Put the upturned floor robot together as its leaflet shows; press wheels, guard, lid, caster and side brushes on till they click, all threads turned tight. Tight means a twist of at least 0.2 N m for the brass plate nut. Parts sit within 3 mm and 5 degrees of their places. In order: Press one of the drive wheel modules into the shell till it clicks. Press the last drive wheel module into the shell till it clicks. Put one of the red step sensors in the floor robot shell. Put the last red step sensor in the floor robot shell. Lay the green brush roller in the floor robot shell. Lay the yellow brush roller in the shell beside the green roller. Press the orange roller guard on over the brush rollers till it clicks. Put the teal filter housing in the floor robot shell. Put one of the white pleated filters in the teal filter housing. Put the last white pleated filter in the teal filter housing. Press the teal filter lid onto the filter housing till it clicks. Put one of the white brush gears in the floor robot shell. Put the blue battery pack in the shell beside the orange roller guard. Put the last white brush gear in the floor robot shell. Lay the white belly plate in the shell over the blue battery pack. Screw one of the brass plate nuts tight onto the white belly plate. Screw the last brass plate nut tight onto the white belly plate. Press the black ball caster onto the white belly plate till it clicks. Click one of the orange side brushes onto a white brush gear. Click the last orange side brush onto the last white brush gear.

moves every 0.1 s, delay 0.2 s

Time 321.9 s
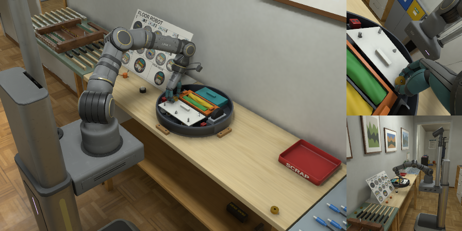C536 R505712574511599510432515429021t512522605i520556605m505555606e453637551

R501499499500459500500t500497500i500504500m500506500
R501498499500444500500
R502498499500434500500t501498500m500503500
R502498500500427500500
R502499500500425500500
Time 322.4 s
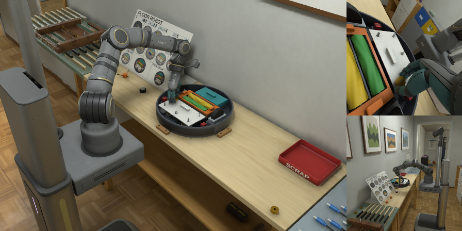C536 R505712574506599514464515408029t512519605i520560605m505560606e449635550

R502499501499423500500
R501499501499423500500
R501499501499423499500
R500500501500423499500
R500500501500423500500
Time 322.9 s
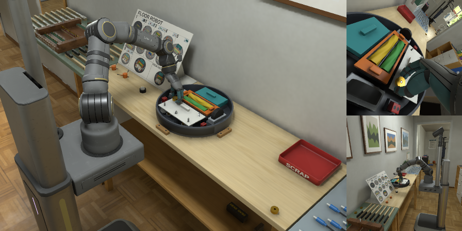C536 R506712574491599512558515420031t513518605i520561605m505561606e440625543

R499500501500423500500
R499500501500425500500
R499500501501428500500
R499500501501435500500
R500499500501441499500
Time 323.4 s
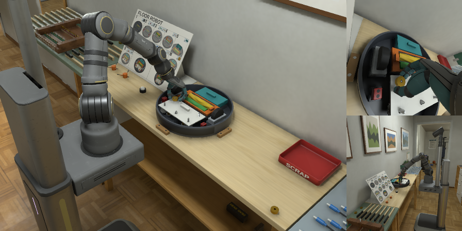C536 R505712574485599498598516509031t513518605i520561605m505561606e442613528

R501499500501448499500e535496471
R501499500501454500500
R501499501501463500500
R501500501501475500500
Ri500497500
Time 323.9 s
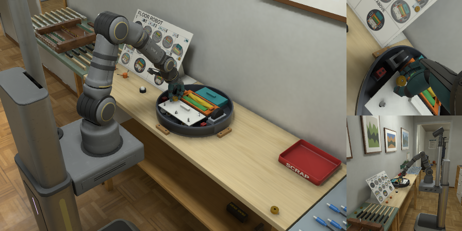C536 R505712574491599487562516577031t513518605i520562606m505560605e456609515

Rm500502500
Ri501495499
R500500500
Ri501494499m500503501
Rt500504500i500497500m500498501
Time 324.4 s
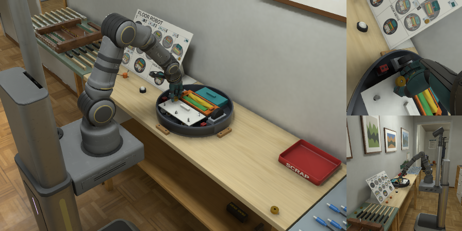C536 R505712574494599487544515589031t513518605i520563606m505560605e461610512

R499500499500500501500t500505500i500498500m500496501
Rt500505500i499499500
R500500499500501501500t500505500m500494500
R500500499500503500500t500504500m500499500
R500500499500506500500t500502500i500497500m500497499
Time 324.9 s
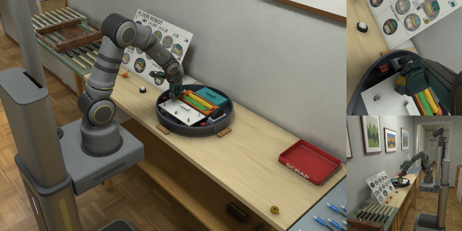C536 R505712574494599487544515588026t513522605i520564606m505557606e461610512

R500500499500512500500t501512496i500492498m500492496
R501501499500524500500t502523491i499486497m499486494
R501501499499535500500t503528488i499484496m499484493
R500500500500543500500t503526489m499486494
R500500501500547500500t503526489i498484496
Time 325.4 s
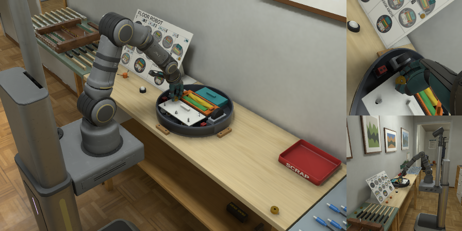C536 R505713574491599488558515580021t513525604i520562605m505554605e459609513

R500500500501550499500m500486494
R501500500501553496500i498487496e456514536
R501500500501555494500
R501500500500555492500
R501499500500549492500
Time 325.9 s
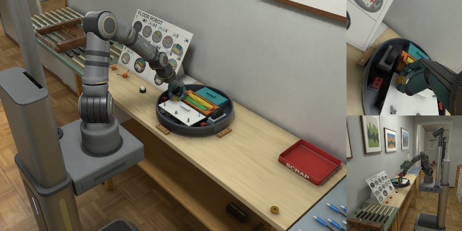C536 R505713574486599496594514530018t512526604i521558605m504554605e445611525

R501499500499539493500
R501499500499531494500t506526489i497491498m501485494
R501500500499526495500
R501500500499524496500
R502501500499523496500
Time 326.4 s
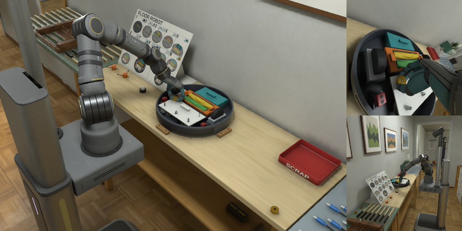C536 R505713574495600501596505473017t511526604i521556605m504554605e432619537

R502501500498522497500
R502501500498522497500
R502500500499523498500
R502500500500523499500
R502500500500523500500t508526488i498491497
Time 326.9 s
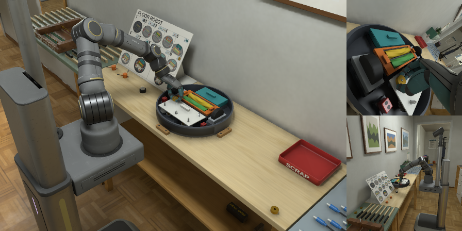C536 R505713574500600500584500446016t510527604i520556605m505555605e429626543

R503501500500523500500
R503500500500523500500
R503500499500523500500
R503500499500522500500
R503500499500522500500
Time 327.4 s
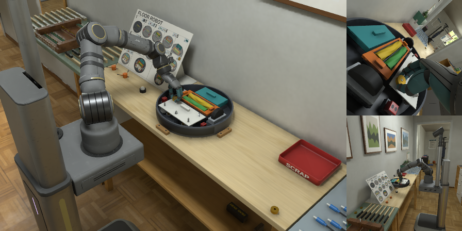C536 R505713575500600500564500423016t510527603i520556605m505555605e431631548

R503501499500519500500
R502500499500516500500t511526488m499484492
R502500499500512500500
R502500499500510500500
R503500499500508500500
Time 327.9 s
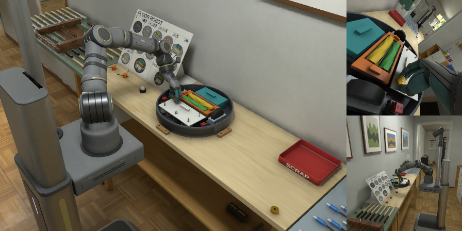C536 R505713575500600500542500409016t509527603i520556604m505554605e435635551

R503500499500508500500
R503500499500508500500
R502500499500508500500t512526488m500485493
R503500499500508500500
R503500499500508500500
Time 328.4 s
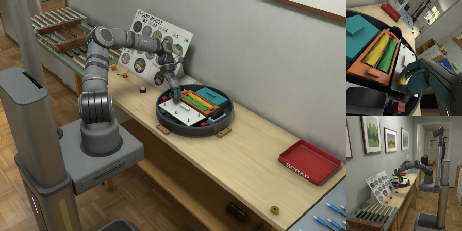C536 R505713575500600500532500405016t509527603i520556604m505554605e437637552

R503500499500509500500
R503500499500509500500t513526488
R504500499500512500500
R504500499500516500500t513526488i497489497m500488494
R505500499500520500500
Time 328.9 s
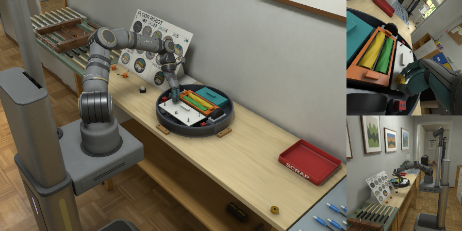C536 R504713575500600500522500403015t510527603i520557605m505552604e439638553

R506500499500521499500m500491495
R507500498500522499500
R507500498500523499500
R507500498500523500500
R507500498500523500500
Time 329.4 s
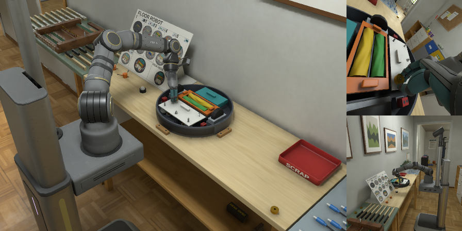C536 R504713575500600500497500400012t509529603i518557605m506550603e444641554

R507500498500523500500t516524488m499491496
R507499497500524499500
R507499497500524499500t507521491i500489497
R507499496500524499500t506522491i500486496m500494499
R506499496500523500500t506521491
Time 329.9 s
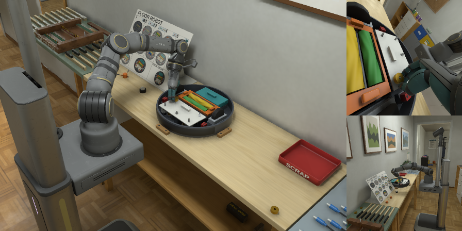C536 R504713575500600500467500405005t510533602i518557605m505543600e450644555

R505499496500523500500i499486496
R505499497500518500500t509518492i499486496m499494498
Rt509518492m499492496
Ri499487496
Rt510519491m499490494
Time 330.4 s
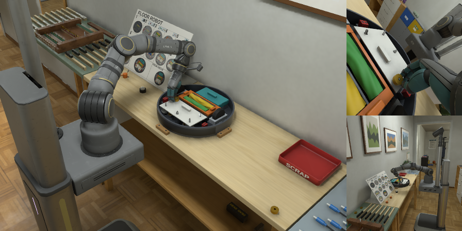C536 R504713575500600500442499419000t506539600i519553605m505544603e456646555

Ri498487495m498489494
Rm498488494
R501500499500500500500
Rt510519491
hold
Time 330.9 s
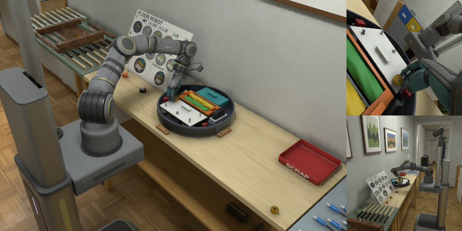C536 R504713575499600500440499420000t505540600i520551605m502545605e456646554

hold
hold
R501500500500500500500
Ri498489496
hold
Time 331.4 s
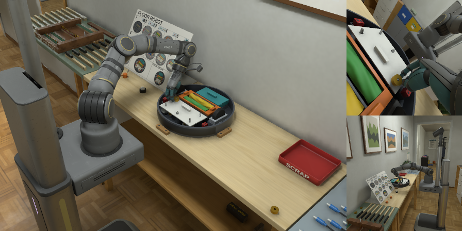C536 R503713575499600499440499420000t508543600i519549604m501545605e456646554

Rt503505497m501497499
Ri499489496
R504499500t502499500i500492498m501501501
R507498499501500499500t501483505i501502501m501512504
R508498499t499468507i500511502m501523505
Rt498465508i500513502m501524505
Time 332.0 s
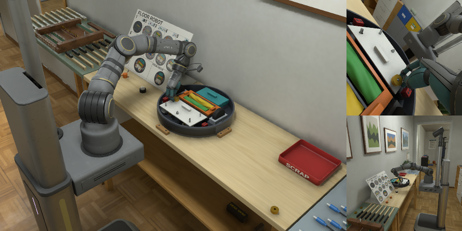C536 R503713574499600499439499420000t513551596i521549605m504535600e456646554

Rt498460509i500511501m501522505
Rt500459508i500505500
Rt505460506
Rt509467503
R501500499t503497501
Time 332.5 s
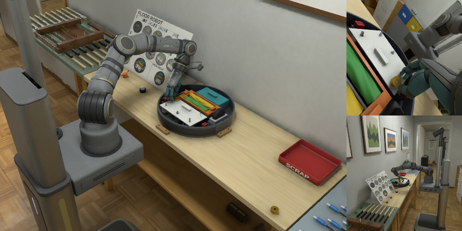C536 R505712574500600500439500420031t508518603i521562606m505561605e456645554

Rt504500501i499499499
Rt503503501
Rt504503501
Rt503503501
hold
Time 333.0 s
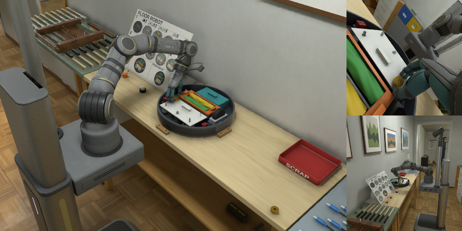C536 R505713574500600500440500420036t512513605i520561605m505561606e457646554

R501499500t501502500
R500498500t499502499
Rt498502499
hold
hold
hold
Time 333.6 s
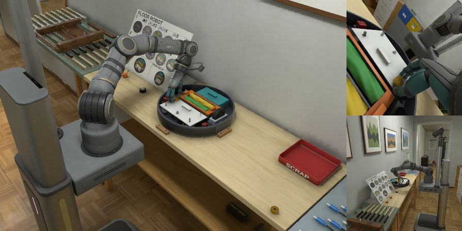C536 R505712574500600500439500420033t514516605i520561605m505561606e457646554

hold
hold
R501499499
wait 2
R504500498500499500500t500501500m500499500
R506502498500498500500
R506502498500494500500
R504501499500488500500
R502499500500476500500
R501499500500464500500
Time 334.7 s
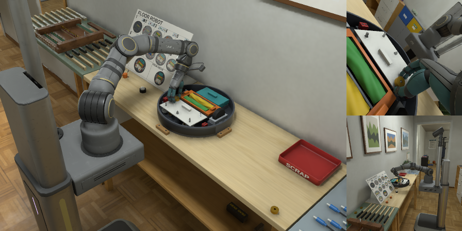C536 R506713574500600500441500419031t513517605i520561605m505561605e457646554

R500498500500452500500
R500498499500442500500
R501498500500436500500
R501499500500433499500
R500500500500432499500
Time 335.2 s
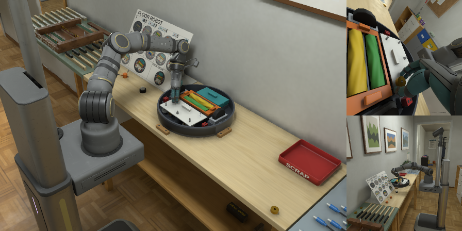C536 R507713574500600500485500401031t513518605i520561605m505561605e449643555

R500501500499434499500
R499501500499443500500
R499501500499456500500
R499501500500472500500
R500500500
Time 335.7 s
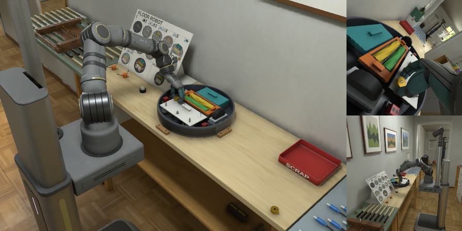C536 R507713574500600500567500425031t513518605i520561605m505561605e434630548

hold
hold
R501500499
hold
Rt500503500i500498500m500497500
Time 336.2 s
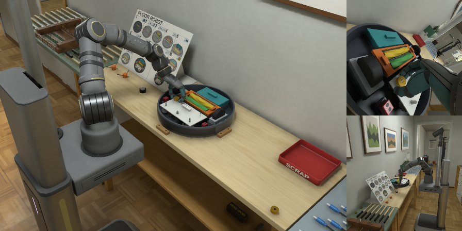C536 R507713574500600500583500444031t513518605i520561605m505561605e431626544

Rt500505500i500496500m500495500
Ri500496500m500494500
R501500499500501500500t500505500i500496500m500494500
Rt500505500i500496500m500494500
R501500499500502500500t499500500i500496500m500500499
R501500500500503500500i500495500
R501500500500506500500t500507498i500498499m500495498
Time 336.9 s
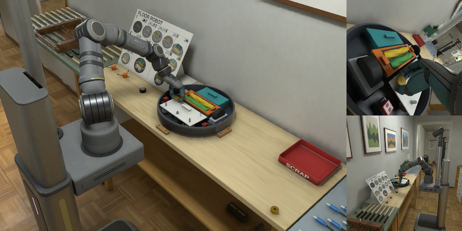C536 R507713574500600500582500443021t513522605i520556605m505555606e431626544

R500500500500509500500t501519495i499494498m500489497
R500499500500511500500t502520494i499494498
R500499499500512500500t502521493i499492498m499488496
R501500499500513500500t503521492i499491497m499487494
R501500499500513500500t504524491i498490496m499485493
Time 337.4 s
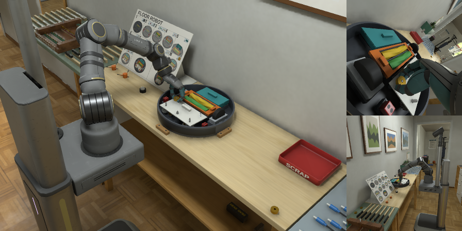C536 R507713574500600500577500437018t512524605i520554605m506555606e432628545

R501500499500513500500t505526489i498489496m499485493
R501499499500513500500t505528488i497488496m499484493
R501499499500513500500t506529488
R501499499501513500500
R501499499501513500500t508528488
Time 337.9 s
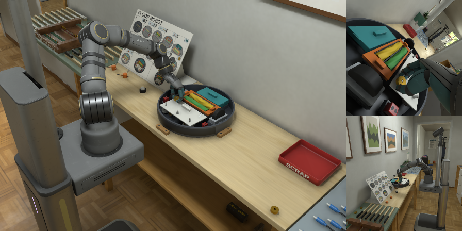C536 R507713574500600499566499424017t511525604i521553605m505554605e433631548

R501499499501513500500
R502499499500511501500
R502500500500508501500t509529487i498487495
R502500500500506500500
R502499500500505500500
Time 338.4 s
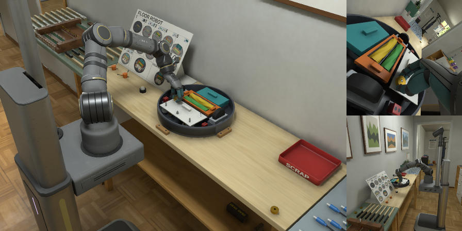C536 R507713574500600500552500414016t510525604i520554605m506553605e436633550

R502499500500504500500
R502499499500505500500
R502499499500507500500t511529487
R502499499501509500500
R502499499501509500500e503507504
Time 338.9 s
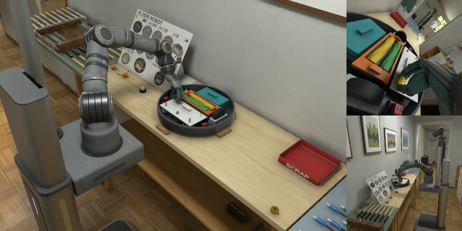C536 R507713574500600499546499411016t509525604i520553605m506553605e437635551

R502499499501508500500t513529487i498487495
R502499500500506500500
R502499500500505500500
R503499500500505500500
R503499500500505500500
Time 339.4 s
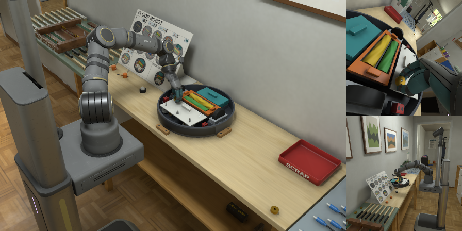C536 R506713574500600500536500407016t509525604i520553605m506553605e438637552

R503499500500505500500t515529486
R501500499500500500500
hold
hold
hold
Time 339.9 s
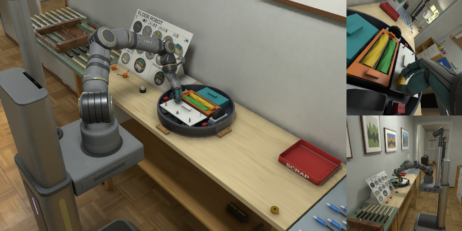C536 R506713574500600499531499405016t509525604i520553605m506553605e439638553

hold
R501500500500500500500t514529486i497485494
hold
hold
hold
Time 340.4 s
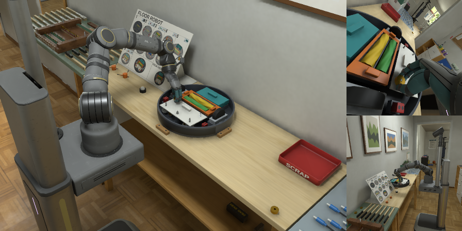C536 R506713574500600499533499406016t511525604i520554605m506552605e438637552

Rt513529486m499490495
Ri497482494m499493497
Rt511527488i497483494m499494497
R504499500t506514496i499492498m500497499
R505499499t500499500i500499500m501500500
Rt500499500i500501500m501501500
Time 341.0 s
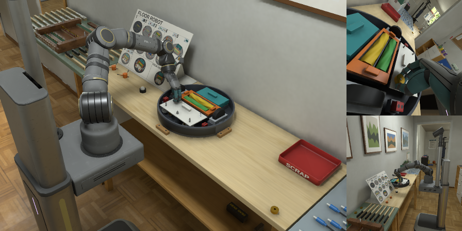C536 R505713574500600499534499406014t513526604i520556605m504547604e438637552

Rt501499500i500502500m501502500
Rt501499500i500503500m500503500
R504499501t502498500i500504500m500504500
Rt502493500i500506500m500512501
Ri500504500m501513501
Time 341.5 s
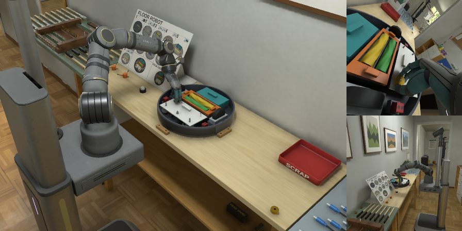C536 R506713574500600499533499406020t512522604i520558605m505550604e438637552

Rt501495500i500501500m501511501
Rt499499500m500504500
R500499499m500499500
R500498499t499501500
hold
R500498499
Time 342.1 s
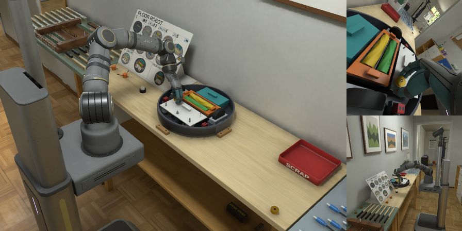C536 R507713574500600499533499406034t513516604i520562605m505563605e439637552

hold
hold
hold
R501493499t500497500i500503500m500503500
R502486497
R508478487500498500500t500498500
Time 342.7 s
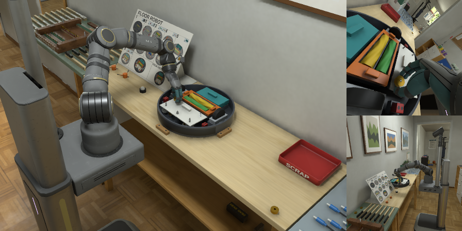C536 R506712574500600499533499406033t513516604i520562605m505562605e438637552

R515474474500495500500
R525477455500491500500
R534484439500488500500
R539492428500485500500
R541496424500484500500
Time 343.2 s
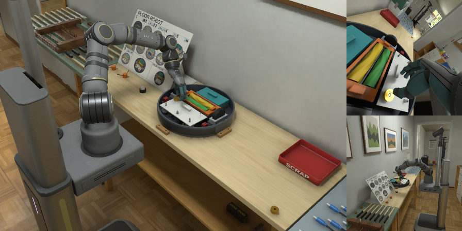C536 R511704566500600499539499408038t513514604i520565605m505565605e438631548

R542499422500484500500
R542499421500484500500
R542500421500484500500
R542500421500484500500
R542500422500484500500
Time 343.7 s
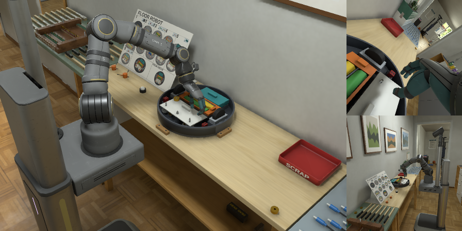C536 R527703536499600500557500418038t513514604i520565605m505565605e442621539

R543499421499484499500
R543499421499483499500
R543499421500483499500
R543499421500484499500
R544498421500484499500
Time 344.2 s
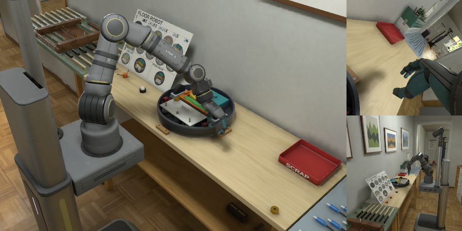C536 R544703506499600500574501432038t513514604i520565605m505565605e455615528

R544498420500484499500
R544498420500484499500
R543498420500484498500
R543498420500484498500
R543498420500484498500
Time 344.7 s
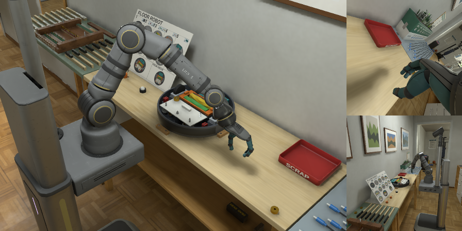C536 R560703476498600499586501450038t513514604i520565605m505565605e472614509

R543499421501484499500
R542505423501484499500
R538513430501486498500
R527524447501490498500
R516530467501494498500
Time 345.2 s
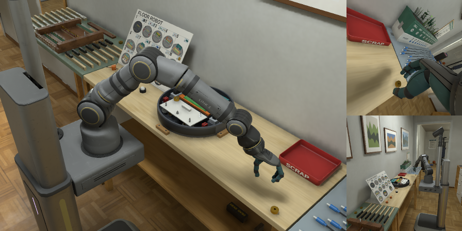C536 R577704447498600499595502470038t513514604i520565605m505565605e484624482

R508527484
R503520494
hold
hold
hold
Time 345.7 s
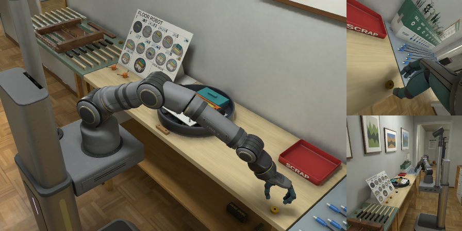C536 R582713435499600500597501477038t513514604i520565605m505565605e490637470

hold
hold
hold
hold
R500500502
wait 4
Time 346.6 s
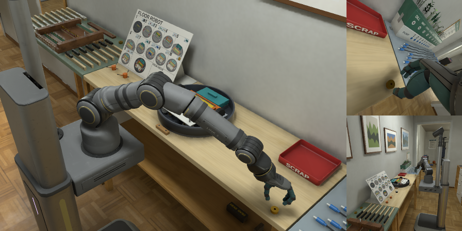C536 R582714436500600500597500477038t513514604i520565605m505565605e490637469

R501504501
R501509501
R502519502500499500500
R502527502
R502528502
R501525501
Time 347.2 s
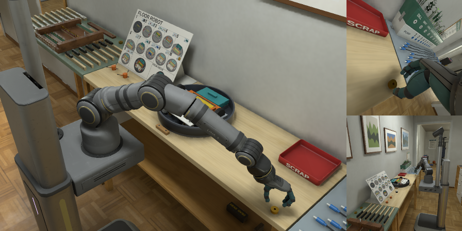C536 R583717436500600500597500477038t513514604i520565605m505565605e491639469

R501517501
R501510500
hold
hold
R500500501
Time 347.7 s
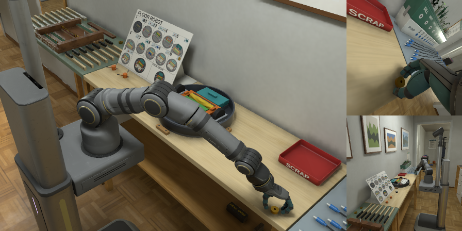C536 R583725436500600500597500477038t513514604i520565605m505565605e493643468

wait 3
R500500500t500505500i500495500m500495500
R500501499
Rt500505500i500495500
Rt500504500i500495500m500495500
Rt500504500i500495500m500495500
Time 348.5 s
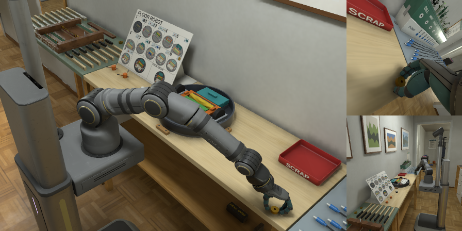C536 R583726436500600500597500477030t513518604i520561605m505561605e493644467

Rt500504500i500495500m500495500
Rt500504500i500495500m500495500
Rt500499500i500495500m500498500
Rt500501500i499499500m500499500
Rt500506499i499498499m500498499
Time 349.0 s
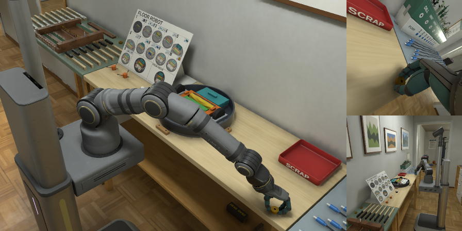C536 R583726436500600500597500477021t513522605i520555606m505555606e493644467

R500499500t501512497i499498498m500497498
R500494500t501509498i500498499m500497499
R500486501t501508498i500496499m500496499
R500471501t500507498
R499457503500498499500i499495499m500495498
